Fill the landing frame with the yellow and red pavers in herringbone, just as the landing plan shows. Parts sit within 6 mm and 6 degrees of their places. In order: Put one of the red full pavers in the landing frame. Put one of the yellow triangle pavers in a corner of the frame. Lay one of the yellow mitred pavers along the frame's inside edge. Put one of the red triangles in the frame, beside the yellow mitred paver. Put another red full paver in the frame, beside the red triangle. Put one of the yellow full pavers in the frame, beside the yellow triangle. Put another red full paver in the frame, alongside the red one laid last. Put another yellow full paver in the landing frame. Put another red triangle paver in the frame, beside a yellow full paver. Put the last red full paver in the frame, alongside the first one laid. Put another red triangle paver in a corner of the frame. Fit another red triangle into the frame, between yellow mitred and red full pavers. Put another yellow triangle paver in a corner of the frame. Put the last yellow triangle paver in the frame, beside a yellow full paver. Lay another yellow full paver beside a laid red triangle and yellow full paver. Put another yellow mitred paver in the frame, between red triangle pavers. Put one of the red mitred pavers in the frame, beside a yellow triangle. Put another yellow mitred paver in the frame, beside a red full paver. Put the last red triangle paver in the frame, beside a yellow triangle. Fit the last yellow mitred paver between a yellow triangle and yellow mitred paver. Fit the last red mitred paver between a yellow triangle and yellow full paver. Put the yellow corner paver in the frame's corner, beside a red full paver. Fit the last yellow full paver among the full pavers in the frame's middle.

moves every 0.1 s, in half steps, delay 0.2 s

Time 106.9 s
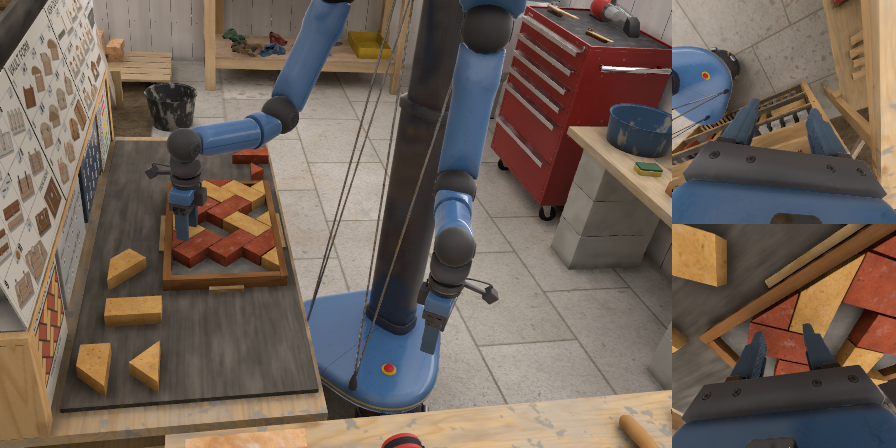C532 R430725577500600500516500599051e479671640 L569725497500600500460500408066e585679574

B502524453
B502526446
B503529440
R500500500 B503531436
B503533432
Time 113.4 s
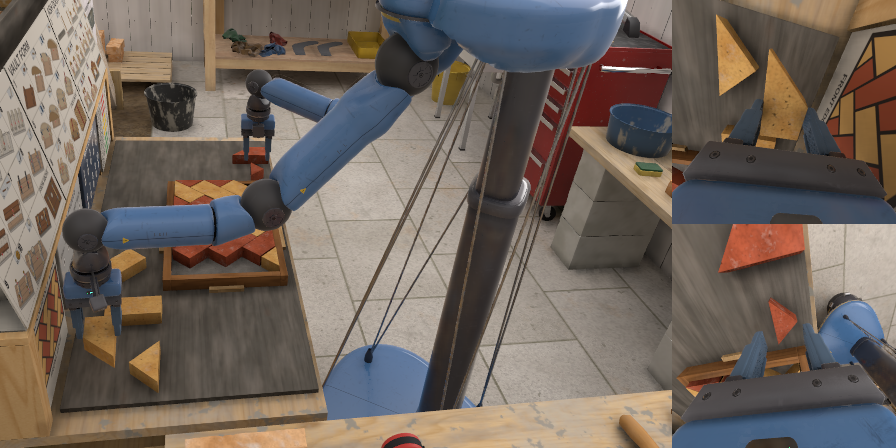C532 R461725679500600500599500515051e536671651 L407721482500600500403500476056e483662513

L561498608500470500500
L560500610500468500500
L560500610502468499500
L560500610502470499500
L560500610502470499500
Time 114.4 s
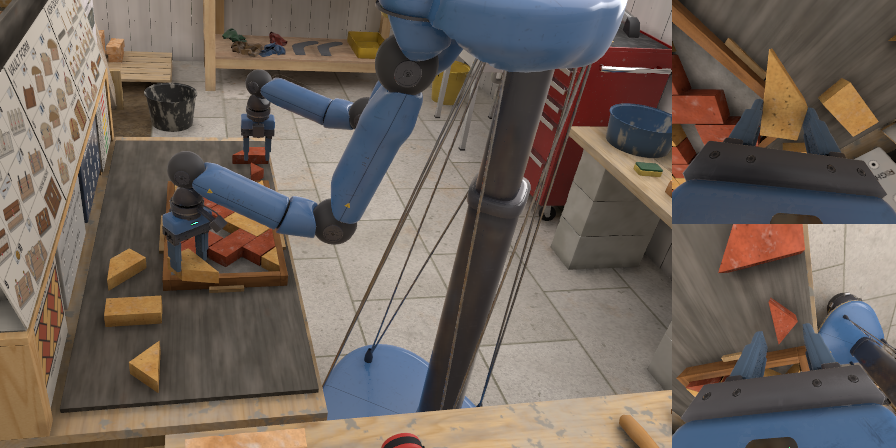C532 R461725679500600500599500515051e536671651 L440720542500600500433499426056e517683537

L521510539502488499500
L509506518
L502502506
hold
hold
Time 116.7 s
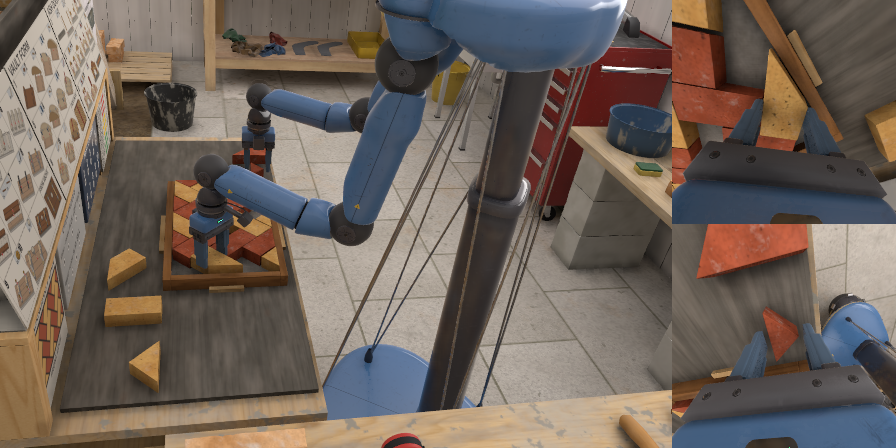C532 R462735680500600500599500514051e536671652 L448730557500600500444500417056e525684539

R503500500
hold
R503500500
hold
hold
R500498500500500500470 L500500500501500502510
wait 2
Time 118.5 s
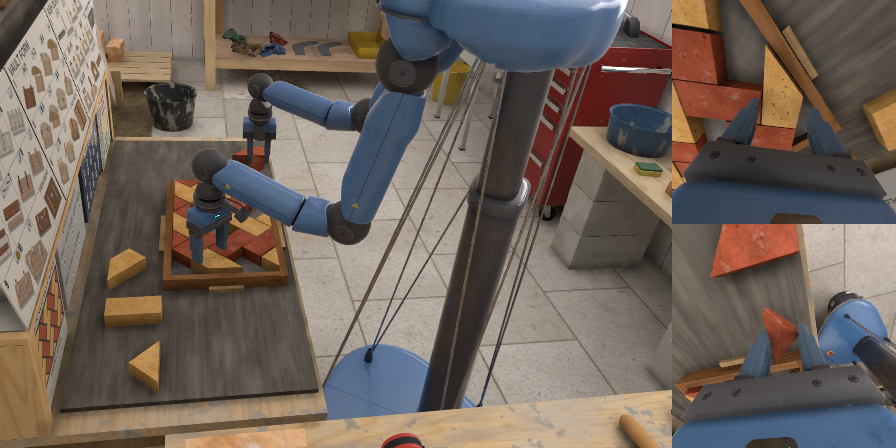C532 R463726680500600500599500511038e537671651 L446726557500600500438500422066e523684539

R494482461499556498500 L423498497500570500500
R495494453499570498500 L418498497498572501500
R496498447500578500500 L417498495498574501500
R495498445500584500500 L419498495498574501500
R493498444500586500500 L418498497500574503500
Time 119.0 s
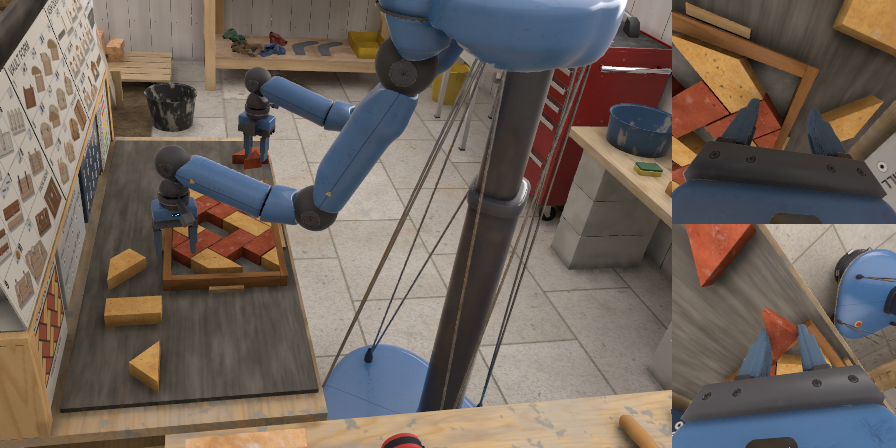C532 R461720670500600500592500461038e537672648 L425726556500600499404499473066e506679542

R493500444500584500500 L419500498500572503500
R496500450500576500500 L426502498500566503500
R497500458500564500500 L436506497500556503500
R498504468498548501500 L455512498500542503500
R499508480498532501500 L472514500500528503500
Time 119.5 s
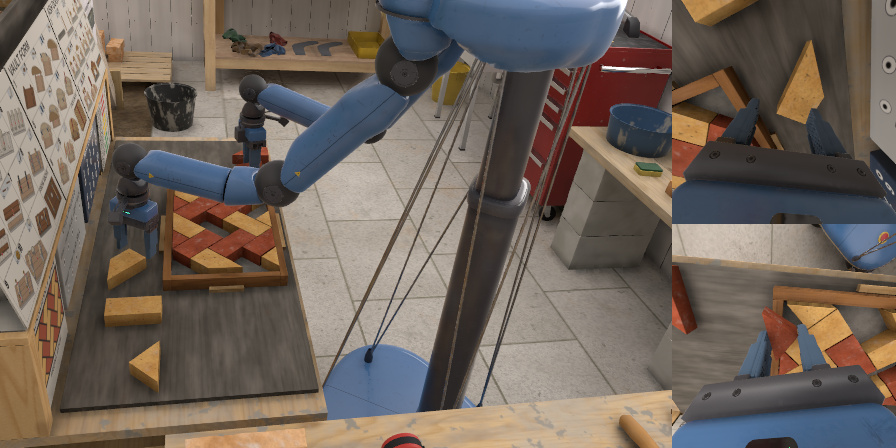C532 R460720655500600501539500408038e538673642 L403727555499600500408499539066e485667544

R501506492500516500500 L487508500
hold
R500498500 L500500500500500500500
hold
hold
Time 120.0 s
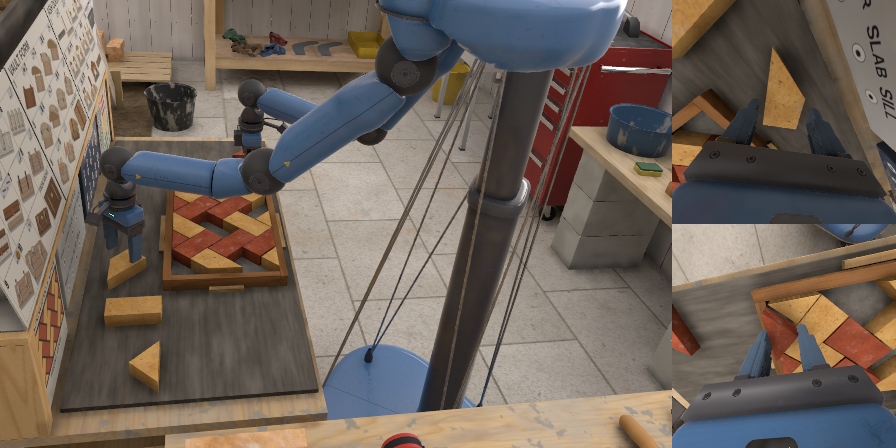C532 R459722651500600500519500402038e538674640 L398729555498600500416498554066e478661544

L503500500
hold
R500498500
L500498500
hold
R500498500
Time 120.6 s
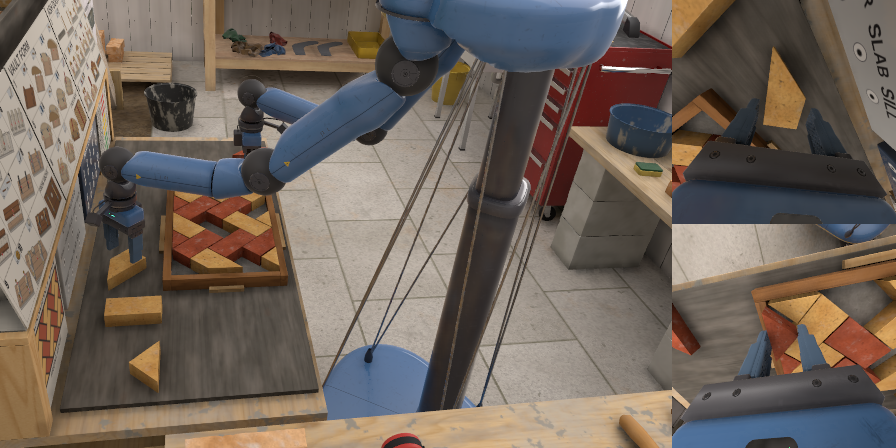C532 R459721651500600500519500402038e538673640 L398729555498600500416498554066e478661544

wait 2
R500504500 L500504500498500501500
R498508501 L500510500500500503500
R500514500 L500512500500500503500
R500520500 L499512498
R500522500 L499512498500502503500
R500522500 L500512500
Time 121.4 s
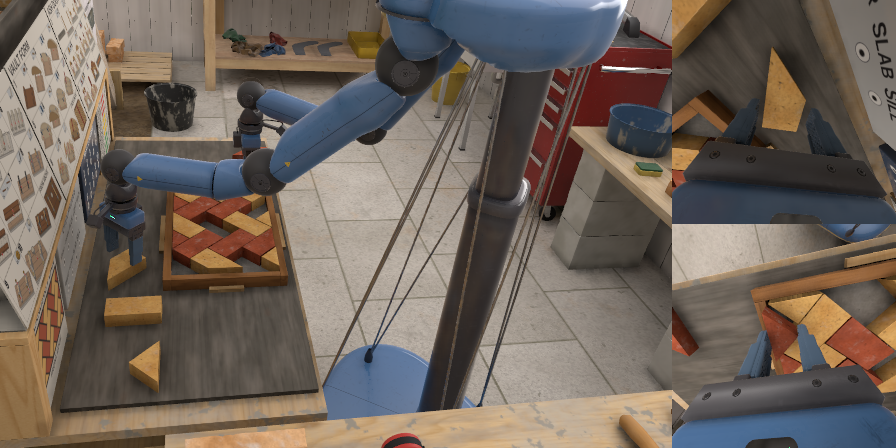C532 R459723652500600500519500402038e538673640 L398731555496600499416497554066e478661544

R502520499 L502514499
R502514499500500500511 L500514500498500501472
R500506500 L500508500
hold
hold
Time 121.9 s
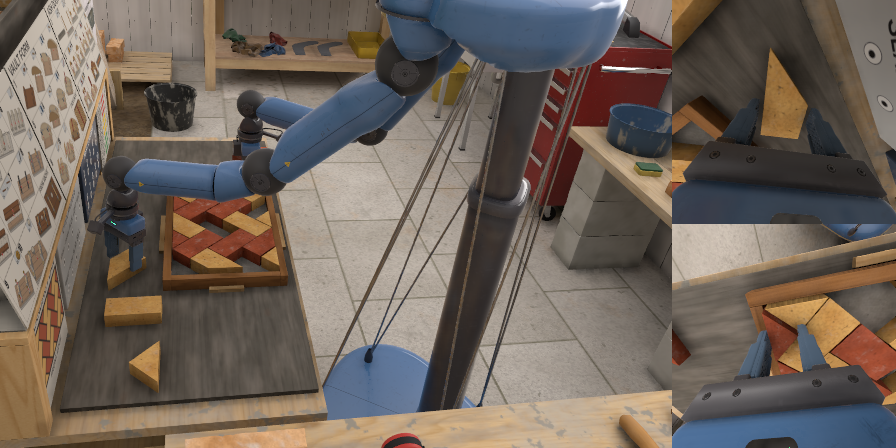C532 R459729651500600500519500402038e538674640 L398735555495600499417496555066e478661544

L500496500
R501486502 L500478500
R501474504500500500520 L503456500501498502500
R501480517 L508446501501494502500
R502490537 L520444502500488500500
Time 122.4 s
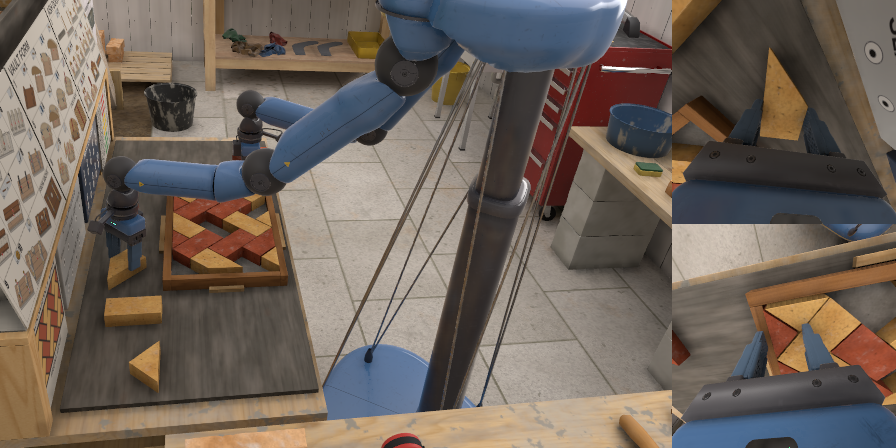C532 R459728652500600500519500402049e538674640 L398734555495600499417497555056e479661544

R500496561 L541450503499476498500
R499498578 L563464506499460498500
R499500588 L592480509500442500500
R498500594 L617492511502428499500
R500498595 L632500512502418499500
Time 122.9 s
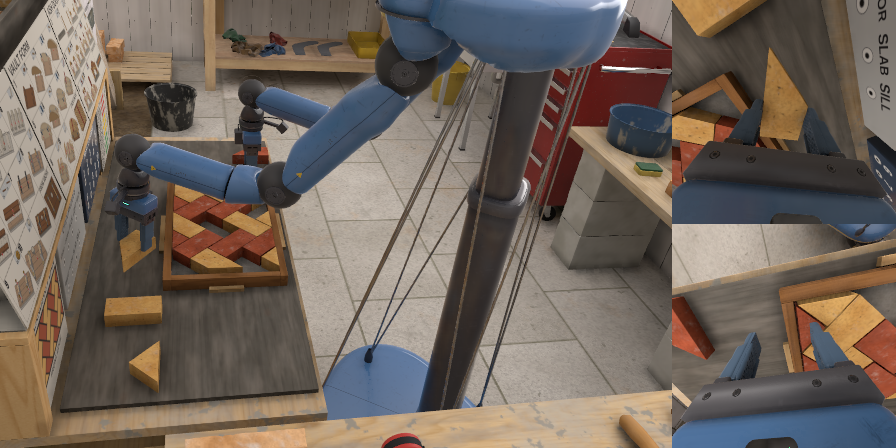C532 R458726665500600500519500402069e536672646 L406721556495600498407496538056e488669544

R500496595501502502500 L638500509499412498500
R501498594 L641500510499412498500
R500500592 L638500512502414499500
R498504584 L625500512502420499500
R498508571 L607502509500432497500
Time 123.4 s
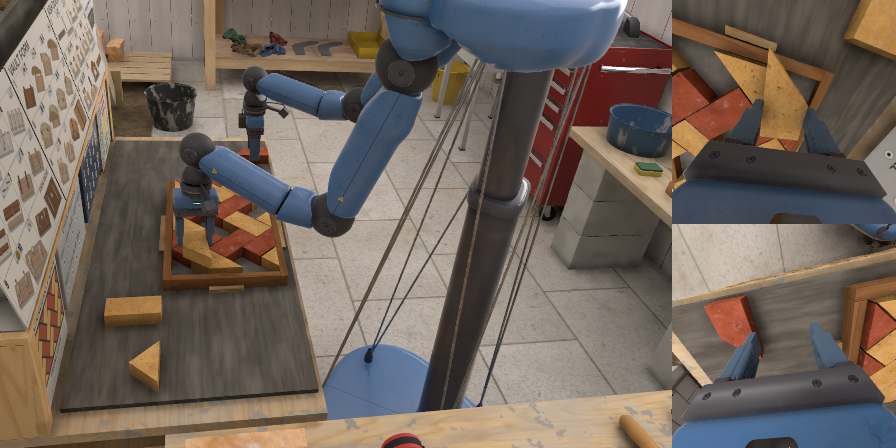C532 R458726691500600500518500402069e531665658 L442720559497600495408495462056e518683541

R497510551 L579508506500450497500
R498512532 L551512503500468497500
R500508516 L525508503502484499500
R501502504 L507502502500494500500
hold
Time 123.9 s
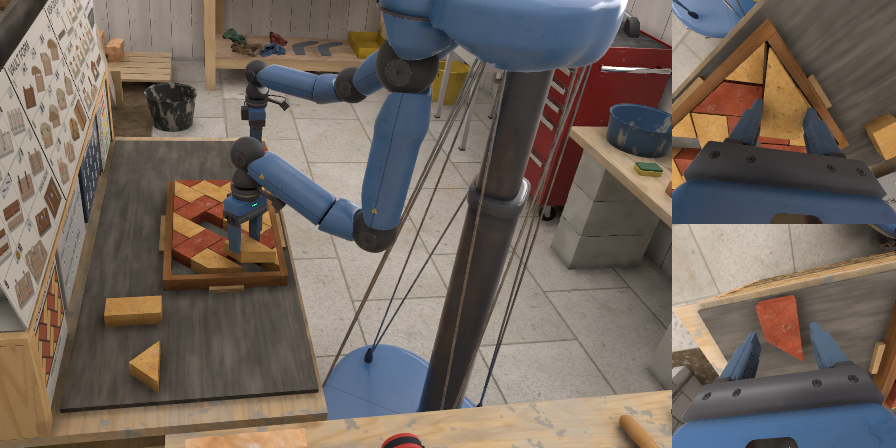C532 R457728709500600500518500402069e525656668 L468721561501600495442496418056e538686536

hold
R500504500 L502502499
R500510500 L500508497502502499500
R500512500 L500514497
R500512500 L500518500
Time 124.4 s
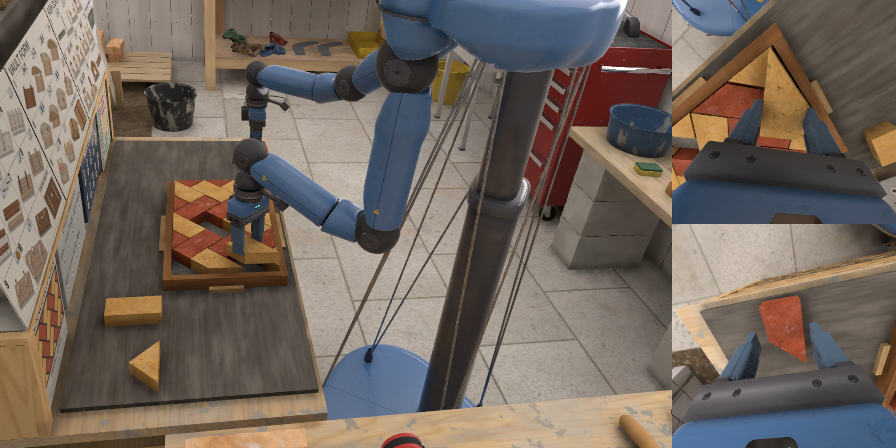C532 R457729709500600500518500402069e525656669 L468722562501600495444496417056e539686536

R500512500500502500500 L500522500
R502512499 L500520500
R502512499 L500514500
R502514499 L500508500
R500508500 L500502500
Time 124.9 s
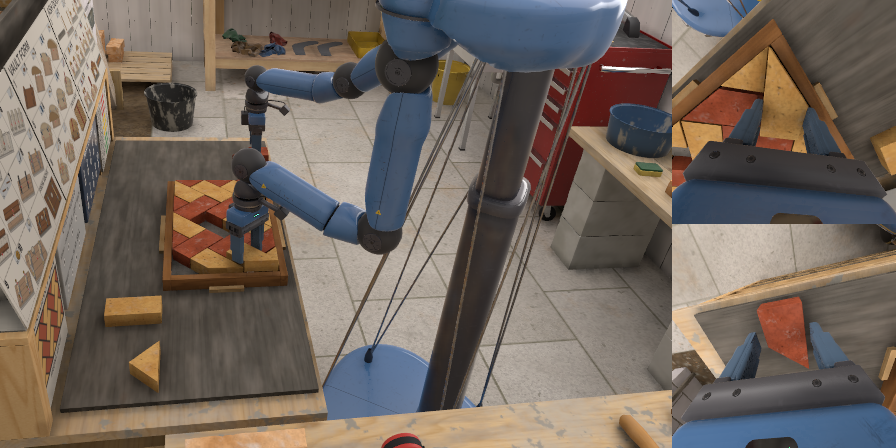C532 R457733709500600500517500402069e524654669 L468728561501600495444497417056e540686535

R500502500
hold
hold
R500498500500500500470 L500498500498500501510
hold
hold
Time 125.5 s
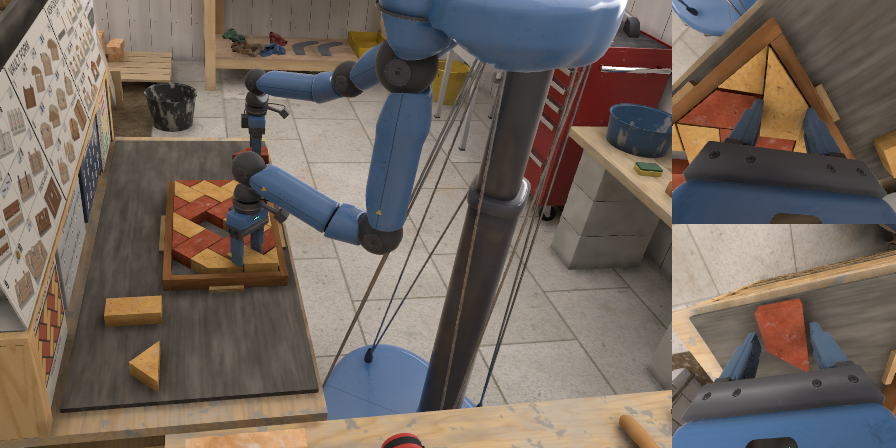C532 R457735709500600500517500402069e523653670 L468729561501600495444497417056e540686535

hold
hold
hold
R500488500 L501494502
R500468500 L503480500
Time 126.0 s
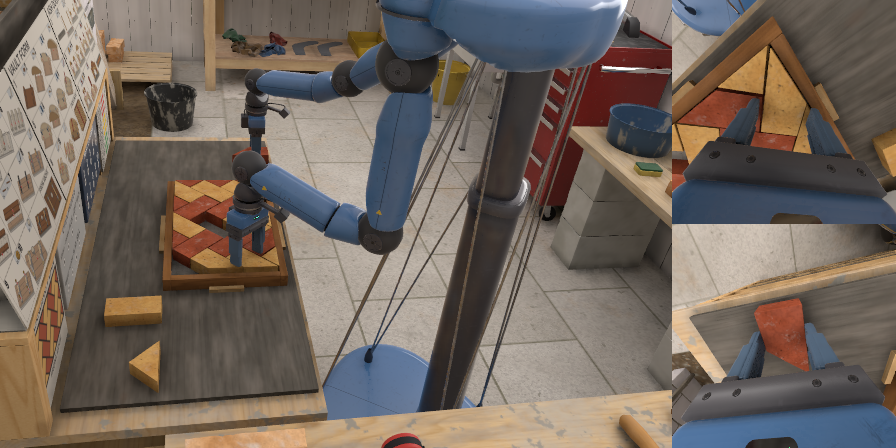C532 R457735709500600500517500402056e523653670 L468729561501600495444496417066e540686535

R500450497500502500500 L496476488502502499500
R504444489500506500500 L486488470502508499500
R504448473500518500500 L475498446501514502500
R505458452500534500500 L464500424501520502500
R506472428500552500500 L457500409500524500500
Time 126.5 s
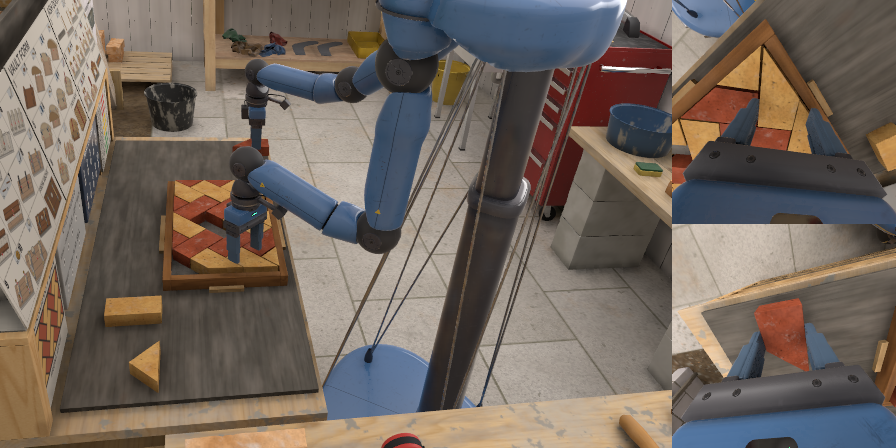C532 R457726708500600500515500401056e526657668 L467726559501600495441497419066e539686535

R509488406500570500500 L454500401500526500500
R512498390500582500500 L453500397501528502500
R513500382498588501500 L453500397500528500500
R514498376498590501500 L451498398500528500500
R514498376499590498500 L451498398500528500500
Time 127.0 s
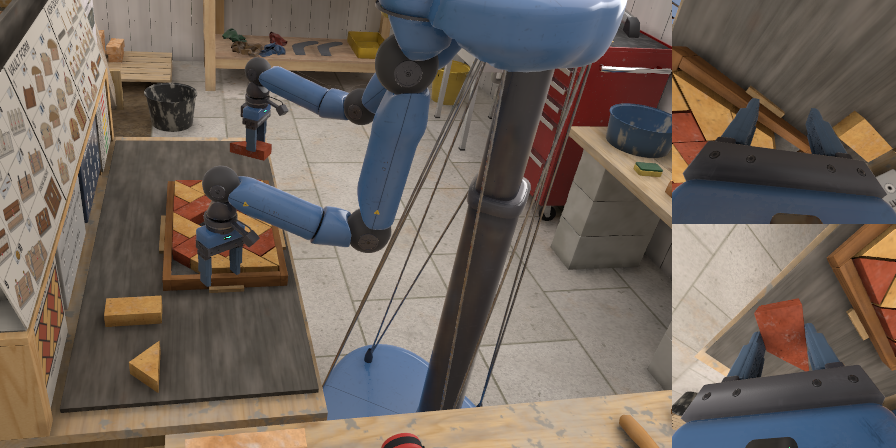C532 R460720687500600501460501408056e533668655 L455726534500600497424498434066e533685535

R514500376499592498500 L451500398500526500500
R514500376498592501500 L451500398500526500500
R513498379498590501500 L453498399500528500500
R512498380500588500500 L454498401500528500500
R511498386500584500500 L456500407500524500500
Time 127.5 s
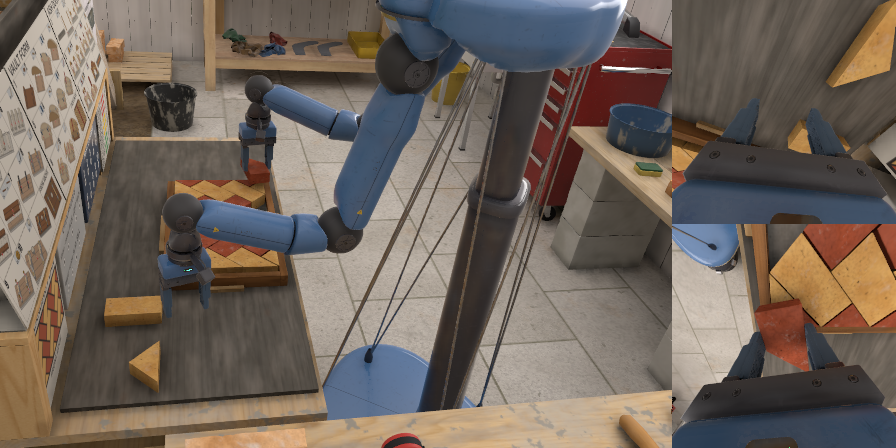C532 R464720652500600501404500472056e542676640 L442726505500600499410499456066e517682528

R513500398498576501500 L460506414500522500500
R510502417498562501500 L468510431500520500500
R505506442500544500500 L477512452498514501500
R504508466500526500500 L486510473498508501500
R502502486498512501500 L494504489
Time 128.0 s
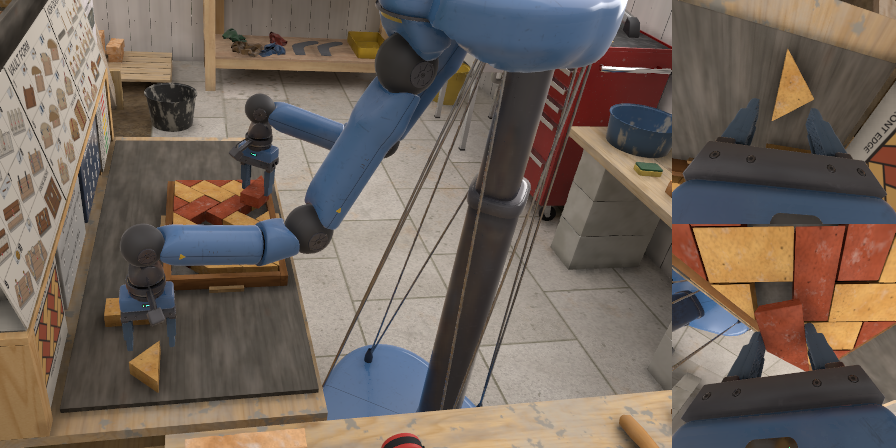C532 R467720623500600501411500545056e546678630 L431728481501600500402501478066e502675516

R502498499
hold
hold
R500502500500498497500 L500504500
R500506500 L500510500
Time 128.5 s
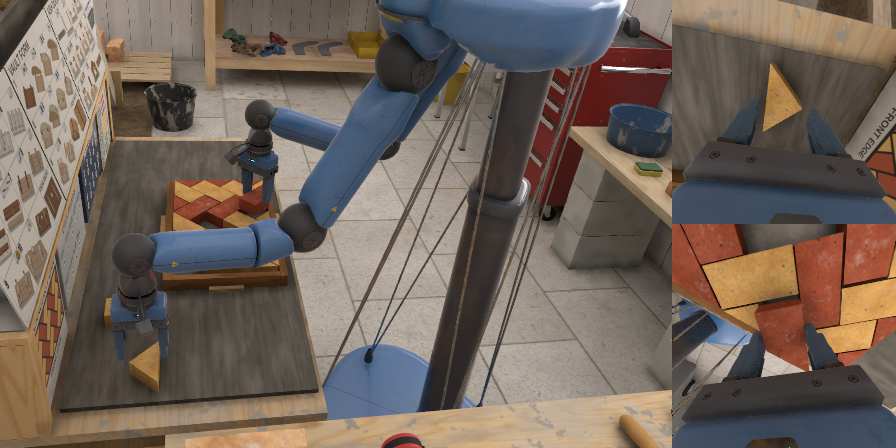C532 R468721619499600500417500556056e546678629 L429729477500600500402500481066e499673514

R500512500 L500512500
R500518500 L501512502
R500522500 L501510502
R500520500 L500512500
R502518499 L500514500
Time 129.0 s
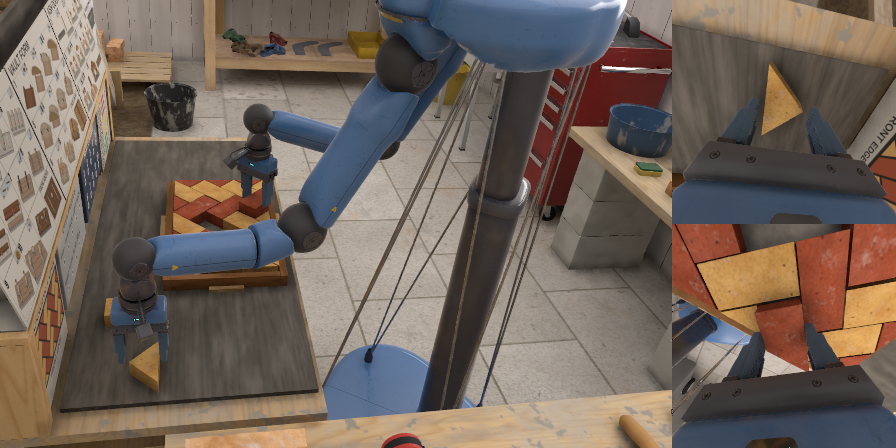C532 R468725619501600500417501555056e546678629 L429732477500600500402500481066e500673514

R503516500500500500510 L500514500501498502472
L500508500
R500500500 L502502499500500500500
R500498500
hold
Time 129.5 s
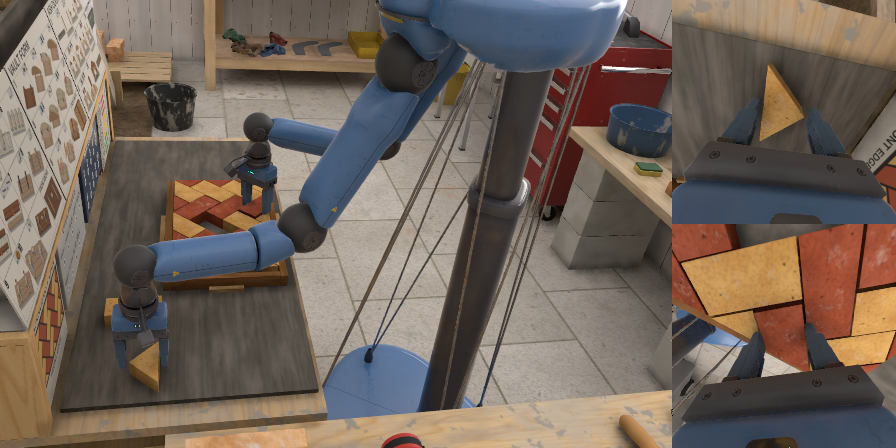C532 R468730619501600500417501555056e546678629 L428735477500600500402500480066e500673514

hold
R500498500 L500496500
R500486500 L500478500
R501472502 L500456503
R509462511500504500500 L501446507500498500500
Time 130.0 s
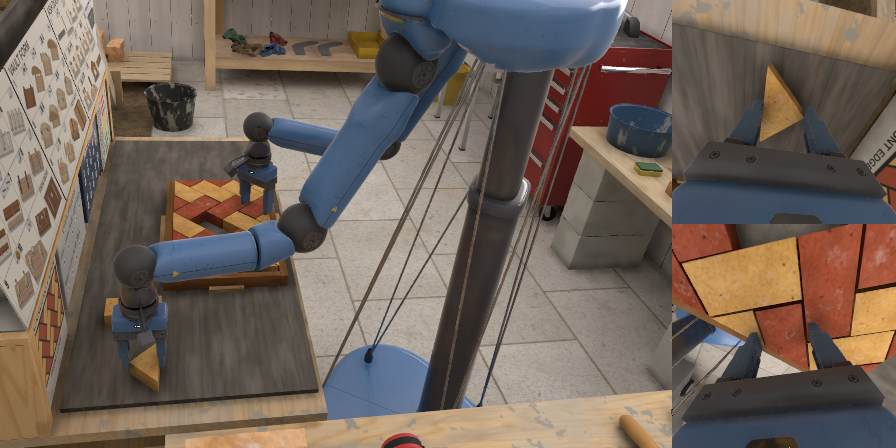C532 R468730619501600500417501555066e546678629 L429735477500600500402500481056e500673514

R518458522500506500500 L503446516500496500500
R526474533500510500500 L502454534500490500500
R531492542500512500500 L504466556500482500500
R536500548500514500500 L505482580502476499500
R538500551500514500500 L505492599502470499500
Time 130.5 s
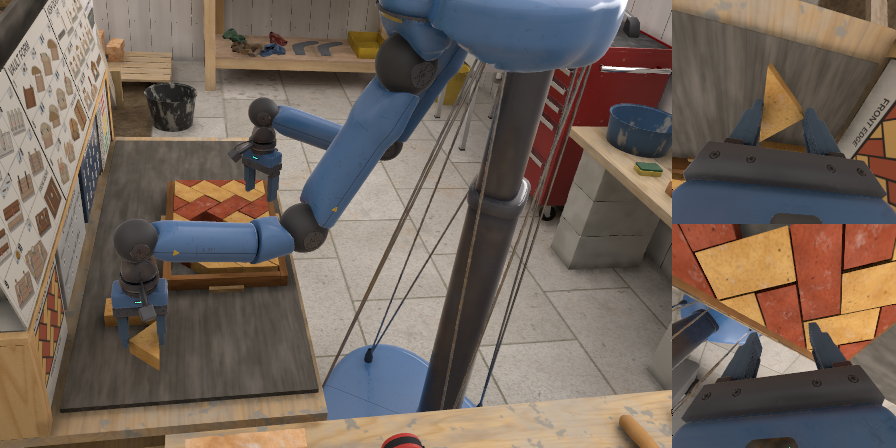C532 R471721623500600500419500559066e549679631 L428722481499600500403499477056e500674516

R538500551500514500500 L505498612500466500500
R537500550500516500500 L504500617500466500500
R537500550502516499500 L504498617502466499500
R538500551502514499500 L506498616502464499500
R538500551500514500500 L507500617500464500500
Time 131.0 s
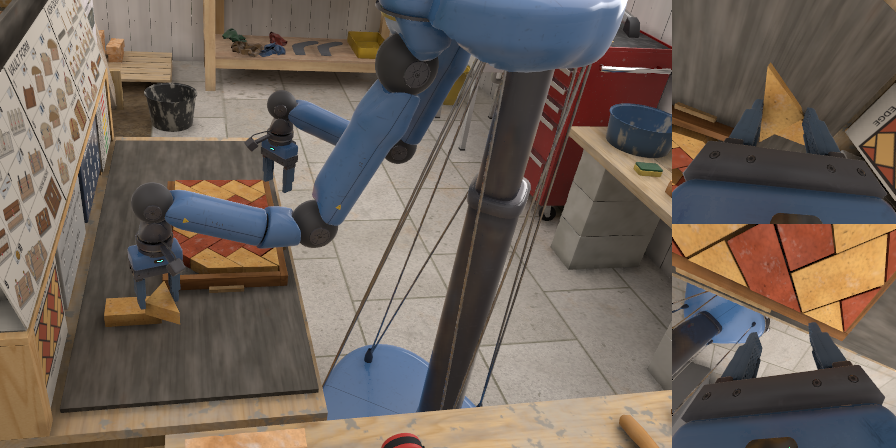C532 R481721637500600500429500570066e558682635 L430720509500600499414499450056e506679527

R537500550500514500500 L504498617501464502500
R533500545500514500500 L504498607503468500500
R528498539500512500500 L503500590502472499500
R521498527502508499500 L503504564500480500500
R513500516502504499500 L503508542501488502500
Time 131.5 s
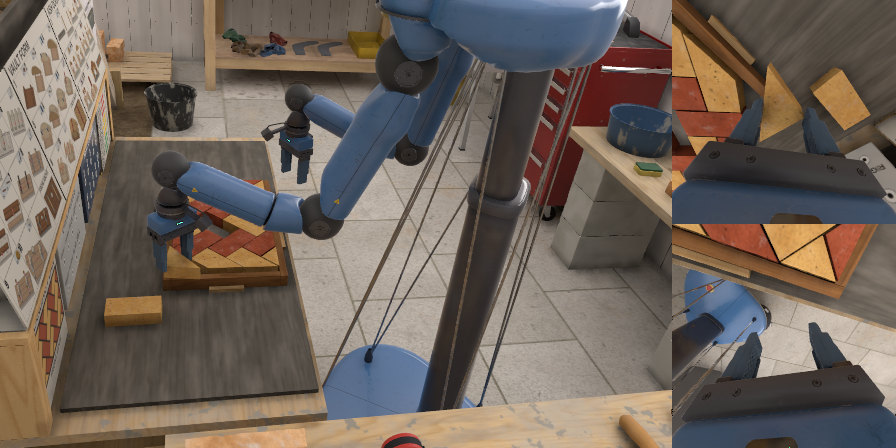C532 R491721651500600499439501579066e567684637 L431720541500600500435499424056e509680537

R506500508 L501508520503494500500
L501502504502498499500
hold
hold
L500502500
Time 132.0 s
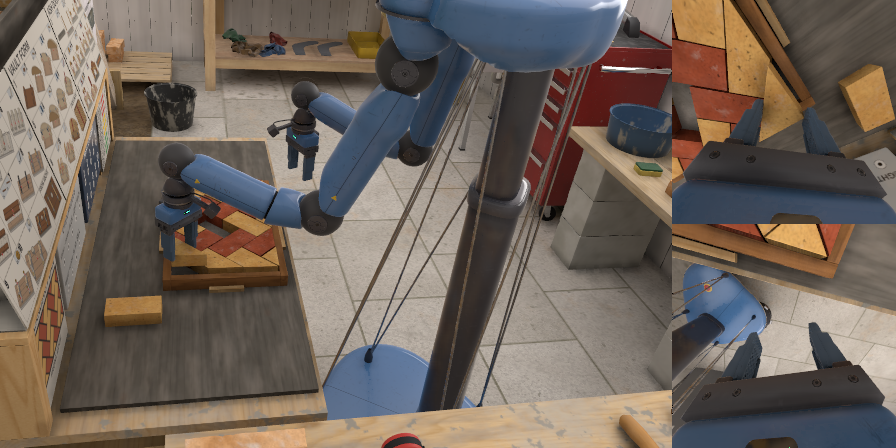C532 R494721655500600500442500582066e569685637 L431722551500600500444500417056e509680540

L497506500
L500512500
L500518500
L500522500
L500522500
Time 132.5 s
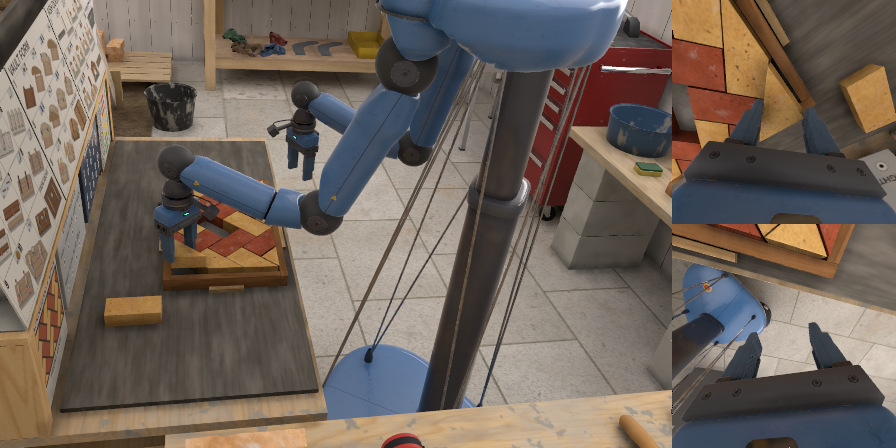C532 R494721655500600500442500582066e569685637 L431724551500600500444500417056e509680540

L502518499
L502514499
L500506500
hold
hold
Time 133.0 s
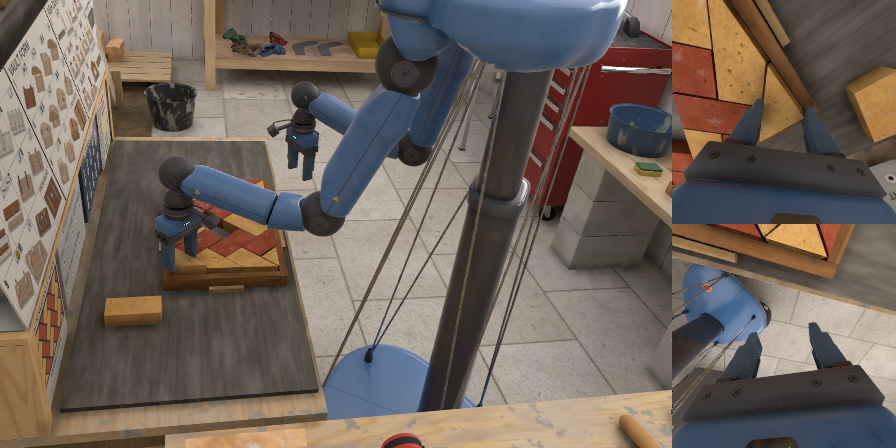C532 R494721655500600500442500582066e569685637 L431730551500600500444500417056e510680540

L501498502502500499511
hold
L500498500500500500500
hold
hold
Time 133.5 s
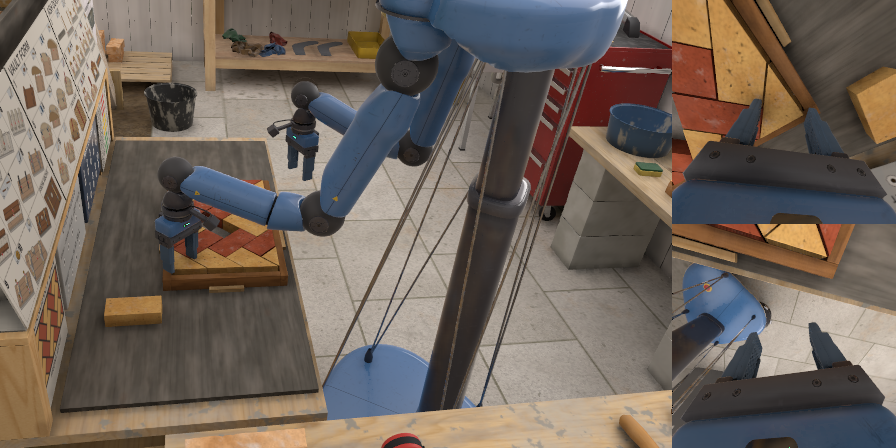C532 R494721655500600500442500582066e569685637 L431730551500600501444501417067e509680540

hold
L500494500
L500480500
L497476490500494500500
L487486474500482500500
L475496453500468500500
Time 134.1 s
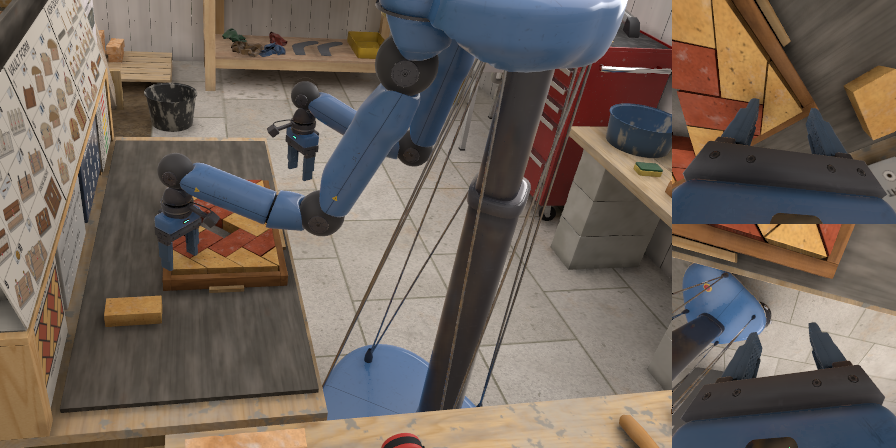C532 R494721655500600500442500582066e569685637 L431727551500600500445501417067e509680540

L463500432500456500500
L458500419500446500500
L456498413498442501500
L457500414498444501500
L461506423498450501500
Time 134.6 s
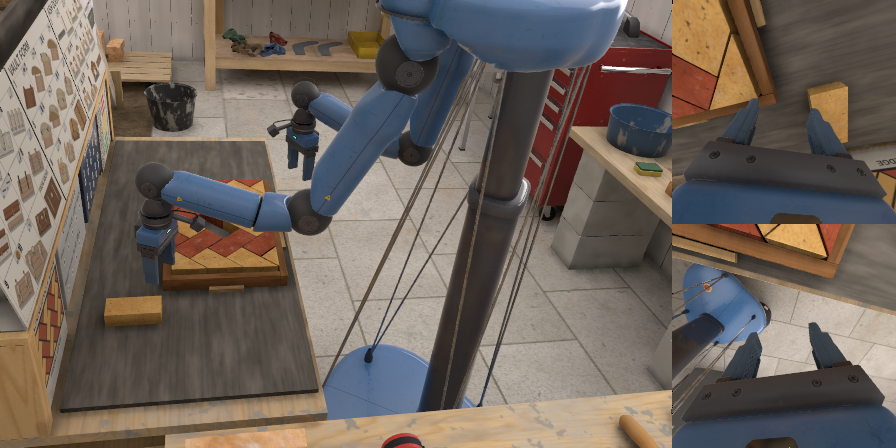C532 R494721655500600500442500582066e569685637 L422726534500600501481501402067e502678535

L468510441498460501500
L479512461500474500500
L488510476500486500500
L497504493498494501500
L500500500
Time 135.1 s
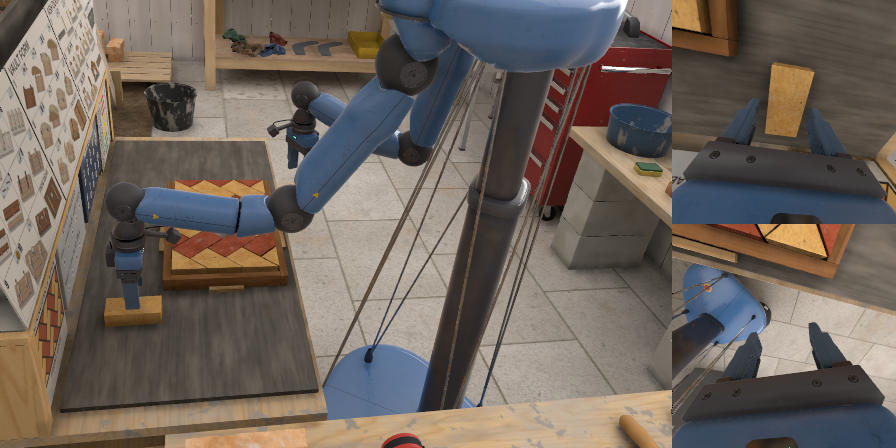C532 R494721655500600500442500582066e569685637 L413729517500600501519500402067e493672529

hold
hold
L500516500
L500530500
L500528500
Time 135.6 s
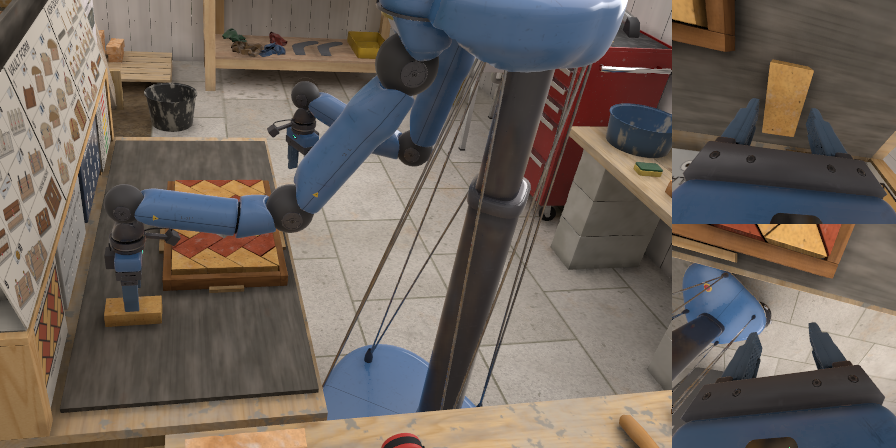C532 R494721655500600500442500582066e569685637 L413729517500600500521500402067e493672528

L500520500500500500472
hold
hold
hold
L500500500
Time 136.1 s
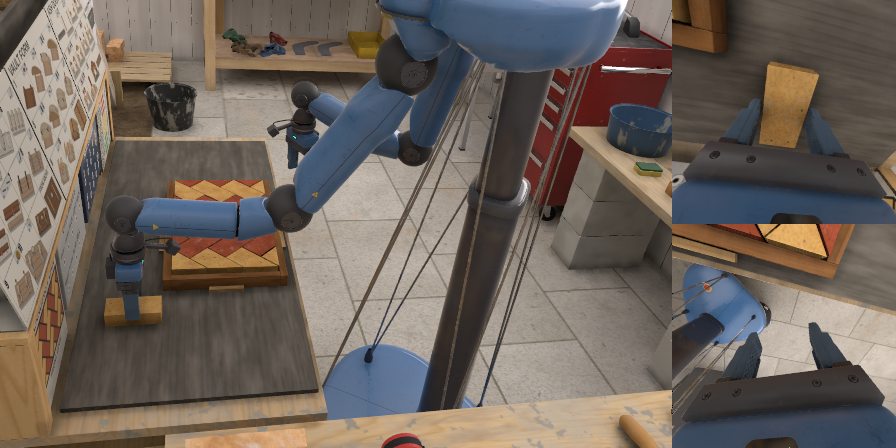C532 R494721655500600500442500582066e569685637 L413735517500600500521500402057e492672528

hold
L500496500
L500478500
L501456502
L503444507500502500500
L508442517500506500500
L514450537500510500500
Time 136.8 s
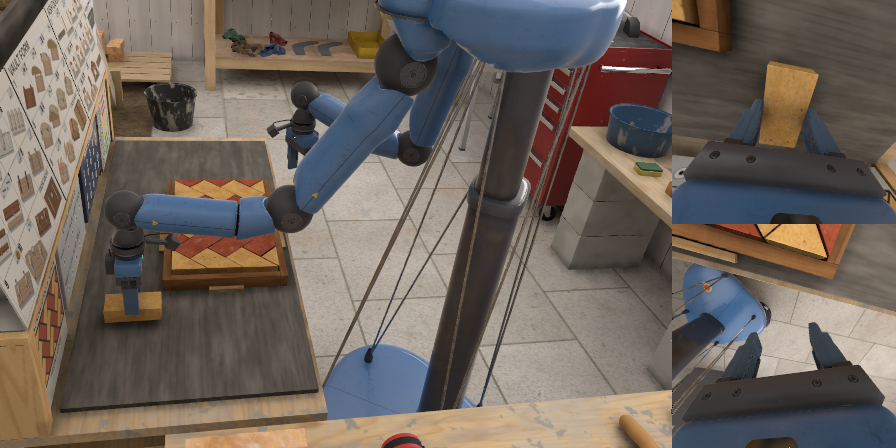C532 R494721655501600500442500582066e569685637 L413731517500600500521500402056e493672528

L522464559500516500500
L532482585500524500500
L541492606500532500500
L548496618500536500500
L550498624502536499500
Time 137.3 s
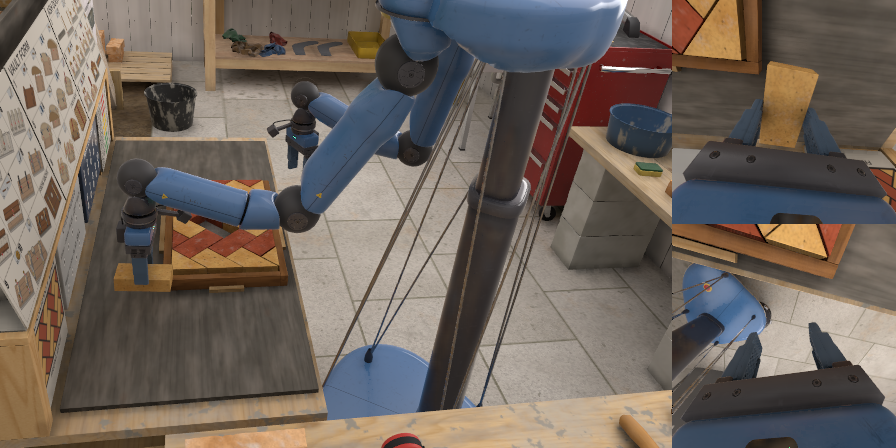C532 R494721655501600500442500582066e569685637 L418720530500600500507500400056e497675533

L550498626502536499500
L550498626500536500500
L550498626500536500500
L549498625502536499500
L545498613502534499500
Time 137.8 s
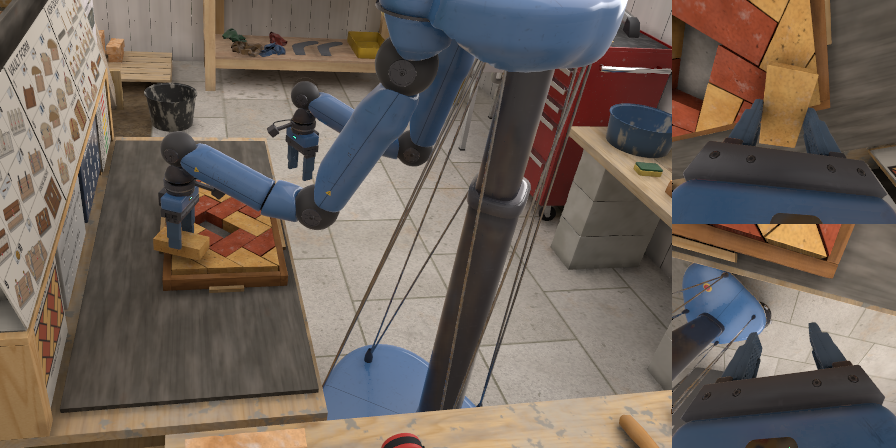C532 R494721655501600500442500582066e569685637 L431720565499600499473499404056e507679544

L536498596500528500500
L526502571500520500500
L518506545502514499500
L509504521
hold
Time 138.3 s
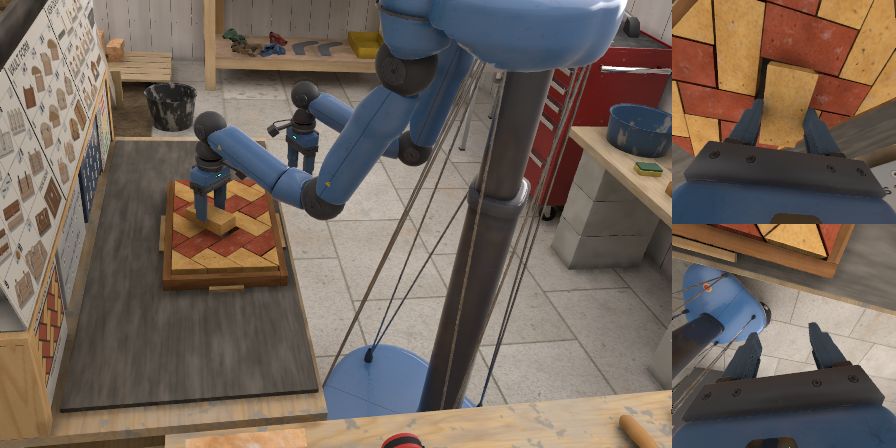C532 R494721655501600500442500582066e569685637 L442721593500600499447499415056e510679553

L500496500501500502500
L500496500
hold
L500502500
L500506500
